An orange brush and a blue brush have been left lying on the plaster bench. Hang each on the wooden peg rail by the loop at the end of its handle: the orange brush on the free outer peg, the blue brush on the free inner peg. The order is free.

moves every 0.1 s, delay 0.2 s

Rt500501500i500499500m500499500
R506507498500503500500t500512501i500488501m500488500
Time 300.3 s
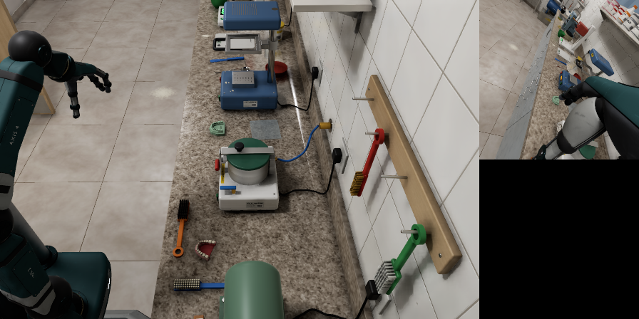C547 R406643444500600500536500593096t515488623i521606624m504606625e376650354

R515517496501506501500t500511501i500487501
R525529493502511502500t500514501i500487501m500488500
R534539491503516503500t500513500i500488500m500488500
R540545489504519504500t500512500i500489500m500488500
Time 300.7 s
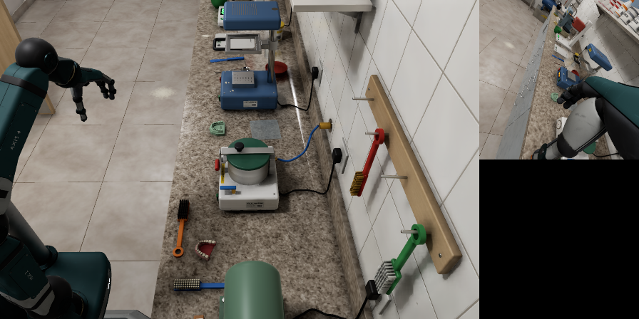C547 R412650443498600502544499590079t515500624i521592626m504594625e374651349

R542547488504520504500t500501500i500497500m500493500
R542548487505520504500t500510500i500496500
R540550488505520504500t500504500m500496500
R538551488506520505500t500512499i500492499m500496499
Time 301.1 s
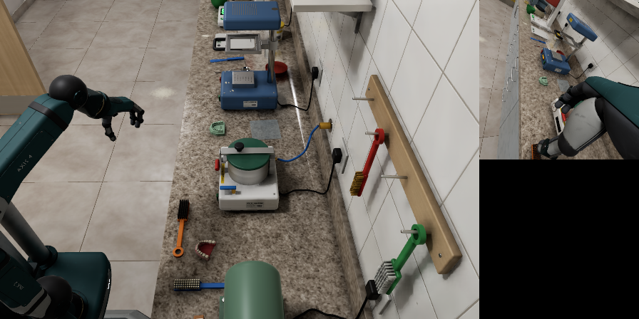C547 R430672438492599511571498571057t515512625i521583626m504584625e368651342

R536553488506519504500t500499500i500499500m500499500
R532555489506517504500t501510498i500493499m500496499
R529556489506516504500t500496500i500502500m500499500
R526557490506515503500
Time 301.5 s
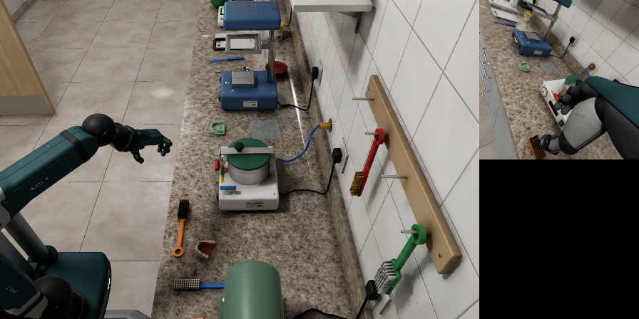C547 R441692435489597520585499552048t515517624i521578625m504581625e365652341

R524559491506514503500
R520557493505512502500
R515554494504509502500
R510545495503506501500
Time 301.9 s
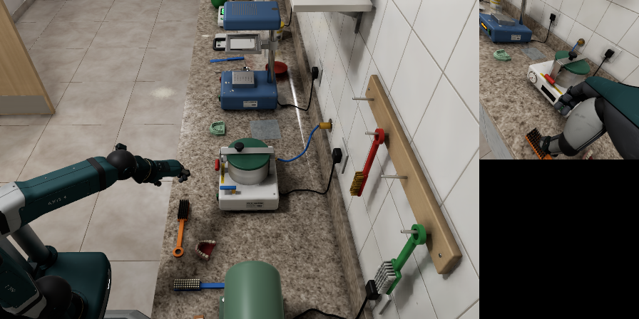C547 R451717433489595530594500534051t515514624i521580625m504580625e367651345

R506535496
R503522498501501500500
R501510499
hold
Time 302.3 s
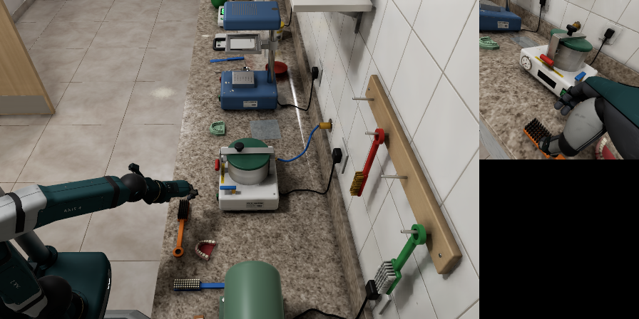C547 R453732432490594534596500528052t515513624i521580625m504580625e371651349

R500500499500500500500
hold
R501505500
R502513500
R503520500
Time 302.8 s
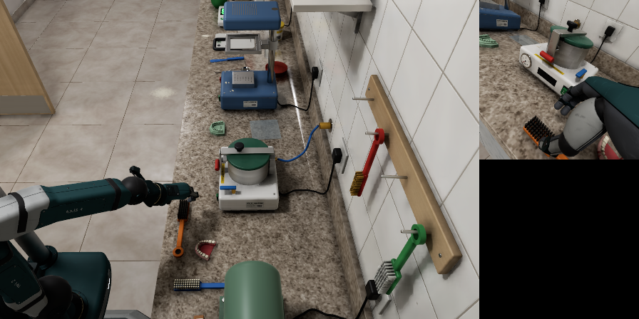C547 R454733432490594534596500528052t515513624i521580625m504580625e371651349

R503525500500501500500
R502526500
R501524500
R500519500
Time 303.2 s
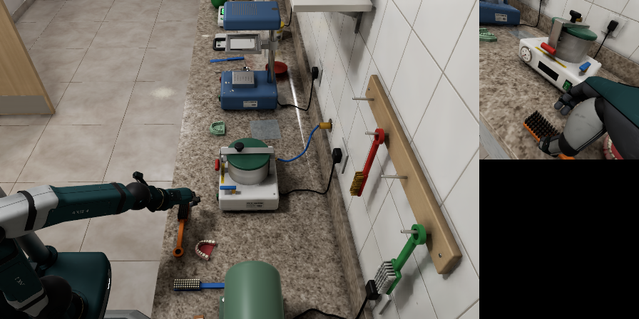C547 R455742432490594534596500528052t515513624i521580625m504580625e376650353

R500514499t500502500i500499500m500499500
R500508499t500505500i500495500m500496500
Rt500505500
R500500500t500505500i500495500m500496500
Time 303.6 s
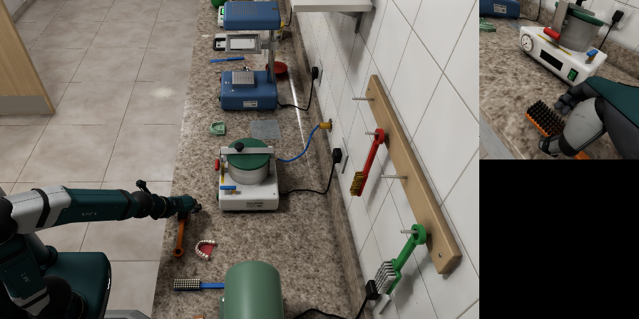C547 R455750432490594534596500527050t515514624i521580625m504579625e379651356

Rt500504500i500495500m500496500
Rt500504500m500496500
Rt500503500i500496500m500496500
Rt500504500i500496500m500496500
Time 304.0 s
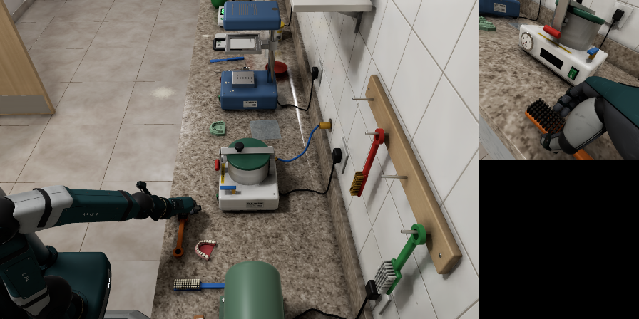C547 R455750432490594534596500527039t515520624i521573625m504574625e379651356

Rt500504500i500496500m500496500
Rt500504500i500495500m500496500
Rt500499500i500501500m500496500
Ri500501500m500496501
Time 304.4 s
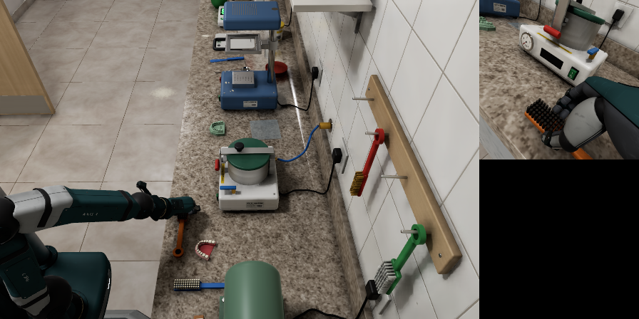C547 R455750432490594534596500527031t515523624i521569625m504569625e379651356

Rm500496501
Rm500495500
Rt500504499i500497499m500499499
Rt500508499i500495499m500499499
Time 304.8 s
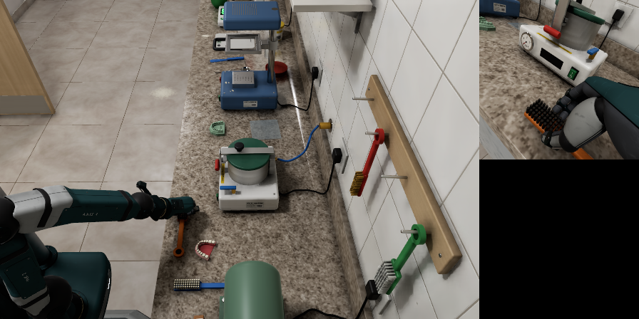C547 R455750432490594534596500527031t515522624i521570626m504565626e379651356

Rt500509499i500495499
Rt500509499i500495499m500497499
Rt501510498i500494499m500496499
Rt501511498i500493499m500495499
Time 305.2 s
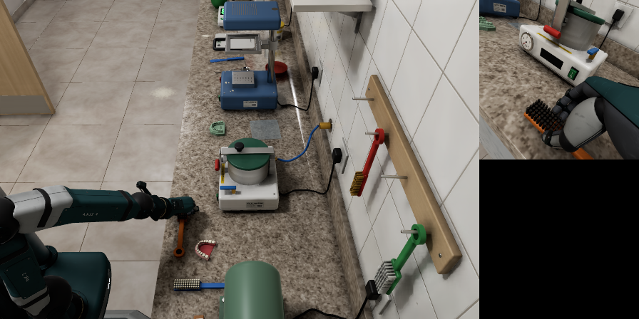C547 R455750432490594534596500527028t515524624i521568625m504565625e379651356

Rt501512497i499492498m500495498
Rt501513497i499491498m500495498
R500500500t501514497m500494498
R500497500t501515497i500490498e500497500
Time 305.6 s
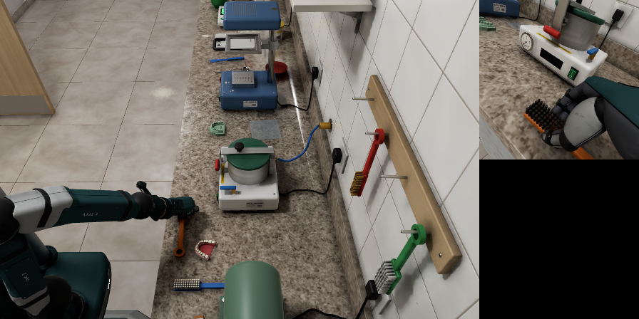C547 R455750432491594534596500527026t515524624i521567625m504564625e379651356

R500493500t501516496e500493500
R500490500e501489500
R500487500e501486501
R500483500e500483500
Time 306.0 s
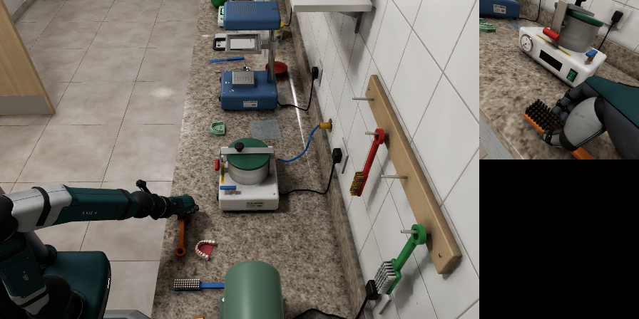C547 R455747432491594534596500527026t515525624i521567626m504564626e379648356

R500480500e500481500
R500478500e499479499
R500475500e498479498
R500475500e498479498
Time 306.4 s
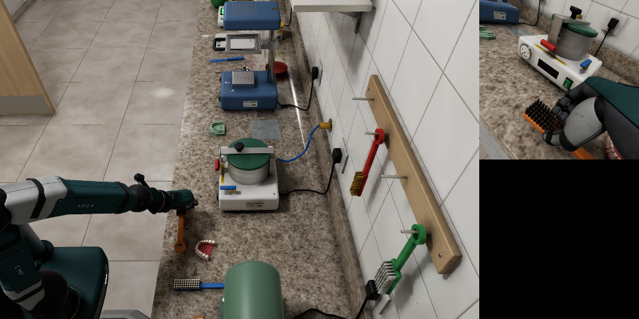C547 R455737432490594534596500527026t515525624i521567626m504564626e379640356

R500476500e499479499
R500479500e500479500
R500480500e500479500
R500480500e500479500
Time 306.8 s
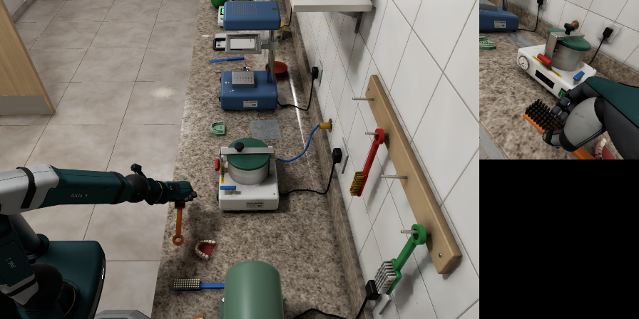C547 R455728432490594534596500527026t515525624i521567626m504564626e378631355

R500479500e500479500
R500478500e500479500
R500478500e499479499
R500479500e500480500
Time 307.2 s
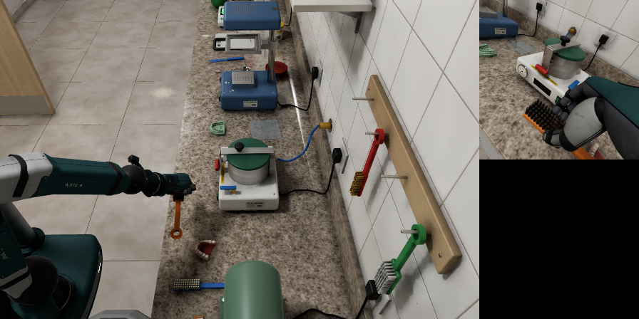C547 R455719432490594534596500527026t515525624i521567626m504564626e378622355

R500480500e500480500
R500481500e500480500
R500481500e500480500
R500480500e500480500
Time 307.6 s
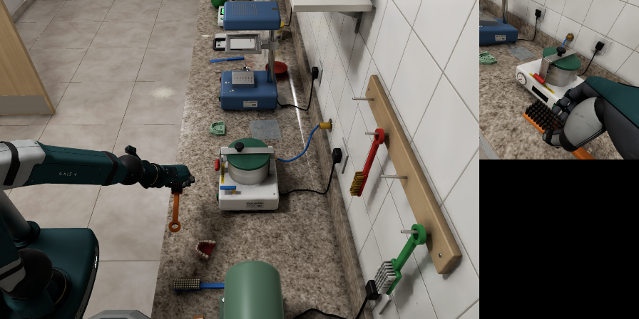C547 R455710432490594534596500527026t515525624i521567626m504564626e378613355

R500480500e500479500
R500480500e500479500
R500478500e499479499
R500478500e499479499
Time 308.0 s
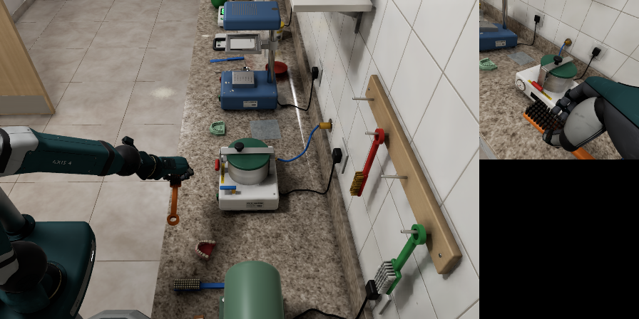C547 R455702432490594534596500527026t515525624i521567626m504564626e378604355

R499479500e500479500
R500481500e501479501
R500479500e500479500
R500479500e500479500
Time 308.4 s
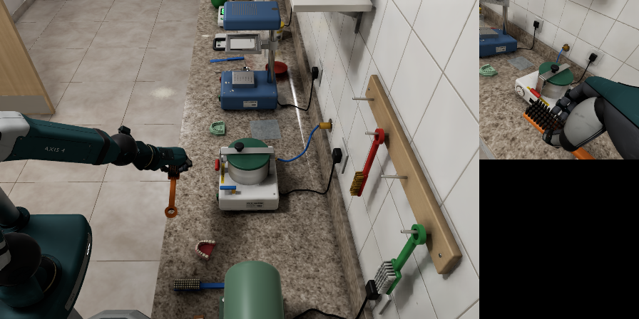C547 R455693432490594534596500527026t515525624i521567626m504564626e378595355

R500479499i499489497e500479500
R500479499e500479500
R500478500e500479500
R500478500e500479500
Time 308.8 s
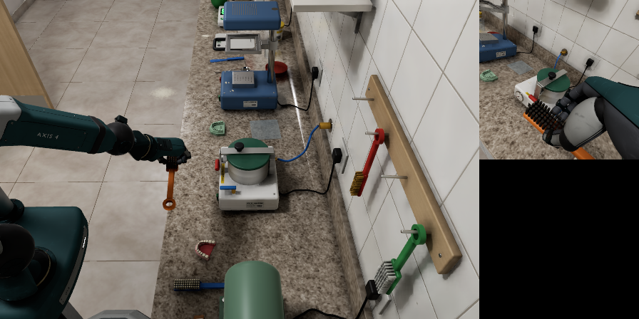C547 R455684432490594534596500527026t515525624i521567626m504564626e378586355

R500478500e500479500
R500479500e500479500
R500479500e500479500
R500480500e501479500
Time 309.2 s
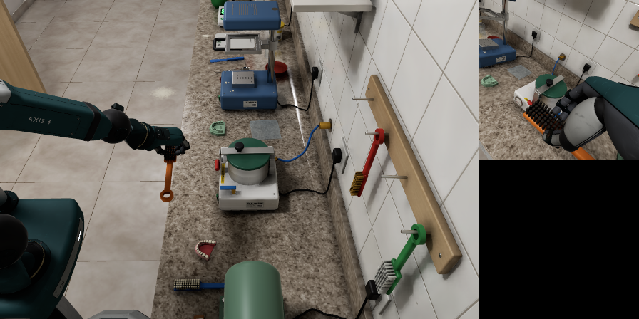C547 R455675432490594534596500527026t515525624i521567626m504564626e378577355

R500480500e500479500
R500480500e500480500
R500480500e500480500
R500480500e500480500
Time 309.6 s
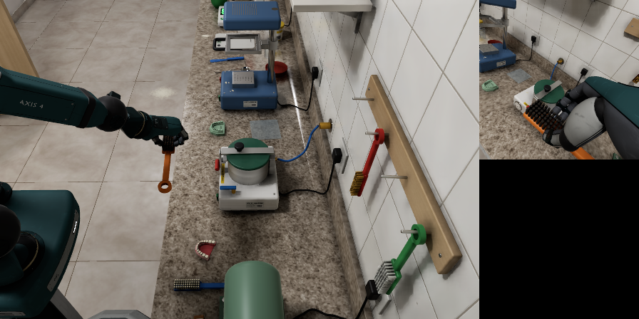C547 R455665432490594534596500527026t515525624i521567626m504564626e378568355

R500479500e500480500
R500479500e500480500
R500481500e501480500
R500484500e502480502
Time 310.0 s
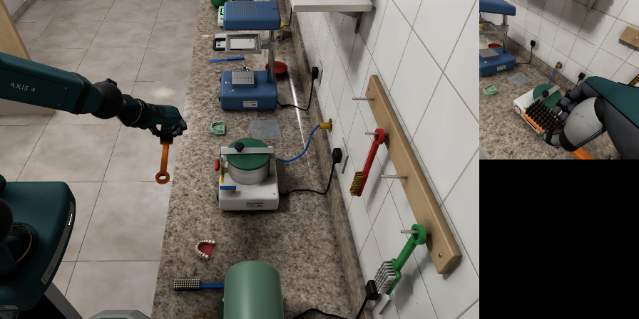C547 R455656432490594534596500527026t515525624i521567626m504564626e378560355

R500488500e503482502
R499491499e501487501
R499494499e500493500
hold
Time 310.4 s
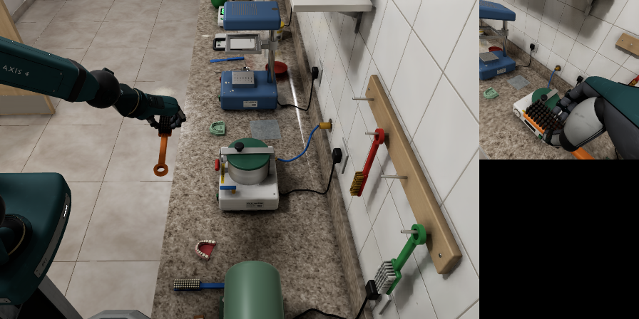C547 R455651432490594534596500527026t515525624i521567626m504564626e379552356

hold
hold
R514497499498498497500
R529495498495496493500
R545499497491491487500
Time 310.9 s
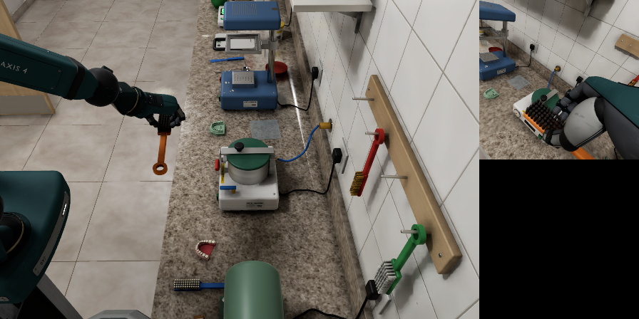C547 R457651432492594533596498528026t515525624i521567626m504564626e380552356

R555505496487485482500
R556508496484482479500
R553508496483481478500
R549508495482481478500
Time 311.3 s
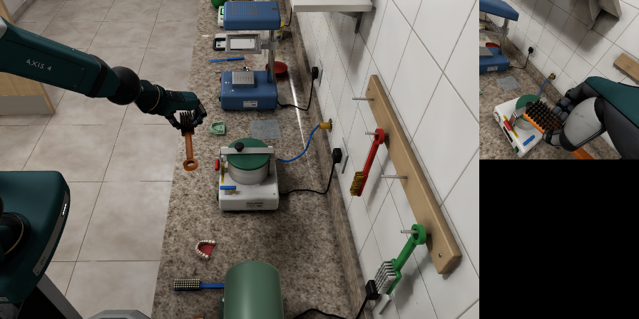C547 R475652430506598518588486544026t515525624i521567626m504564626e392554364

R545507495481481478500
R543508495480481479500
R542508496480482479500
R542508496480483479500
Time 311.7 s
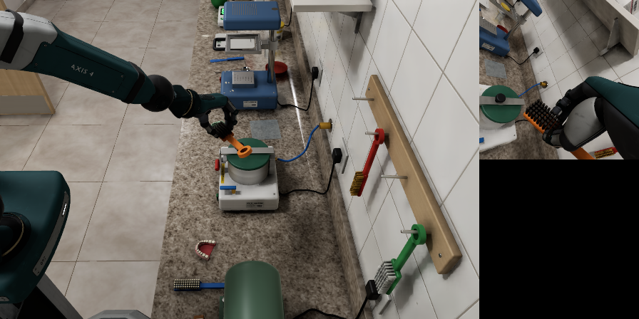C547 R497655428535594497566478572026t515525624i521567626m504564626e404558370

R542509496479483478500
R543510496478484478500
R546510495477485479500
R549511495476486479500
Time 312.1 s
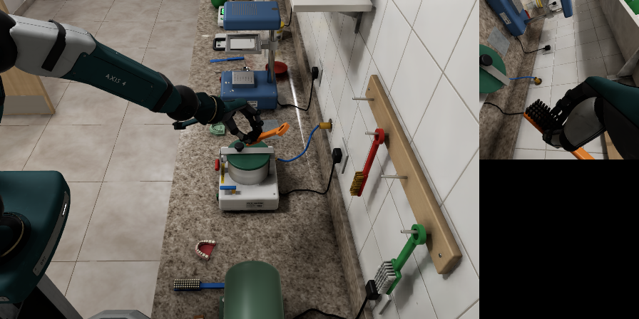C547 R516658426564575483539488591026t515525624i521567626m504564626e416565375

R552511495477488479500
R554509495479490481500
R552507497482493485500
R543504498489497491500
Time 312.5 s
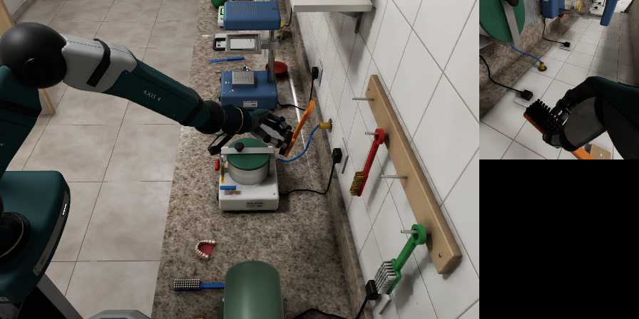C547 R538662424586546476520512597026t515525624i521567626m504564626e430577379

R531502499
R516500500i500489496m500495498
R505499500
hold
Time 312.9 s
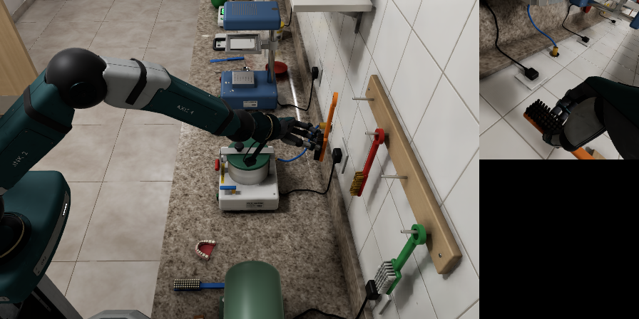C547 R556663423591533474518523596026t515525624i521567625m504564626e438586380

hold
R504499501500500499500
R509499501
R512500501500500499500
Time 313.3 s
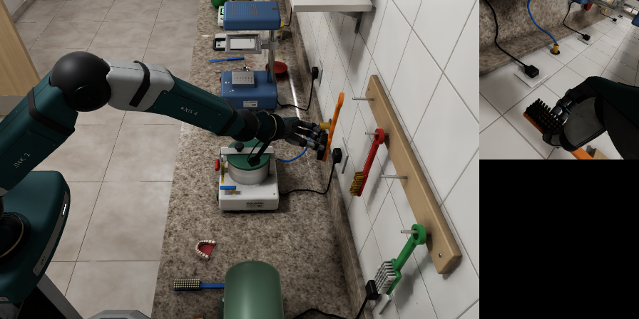C547 R556663424591532475519523596026t515525624i521567625m504564625e438586380

R513500501
R513500501501501499500
R512501500
R513501500
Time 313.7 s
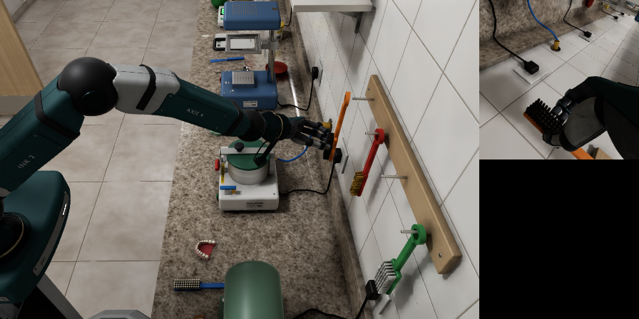C547 R561663424591531474520523595026t515525624i521567625m504564625e441590381

R513502501
R512502501500500500500
R511502500
R510502500500500500500
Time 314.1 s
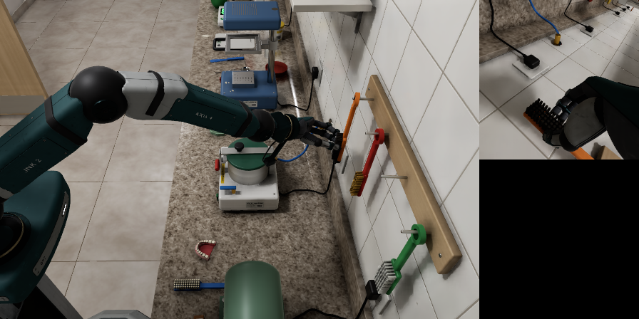C547 R567664424591531473521522595026t515525624i521567625m504564625e444595381

R507503500
R504502500500500500500
hold
hold
